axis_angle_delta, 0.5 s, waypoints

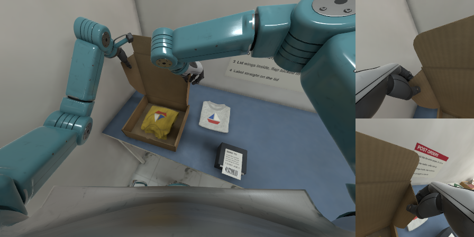R 526 -39 290, 27 8 -96, 36 -93 2, 2, tips 24 46 123, 21 59 125, 4 67 123. L 629 236 291, 16 -24 -96, -88 -48 -2, 0, tips 18 -50 122, 21 -62 125, 4 -65 124. Base. Camera 117 1 619, 56 1 -83, 1 -100 0

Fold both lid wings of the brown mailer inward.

right position: 0.1 0.3 0.0; rotation: 0.36 -0.23 0.90 0.9; gripper: 0.0; thumb: -0.6 1.5 -0.7; index: -0.2 -2.0 -0.9; middle: 0.0 0.0 0.0
left position: 0.0 -0.5 0.0; rotation: -0.23 0.00 0.97 3.0; thumb: 0.1 -1.2 -0.6; index: -0.1 2.0 -0.8; middle: 0.0 0.1 0.0
base: 0.0 -0.1 0.0
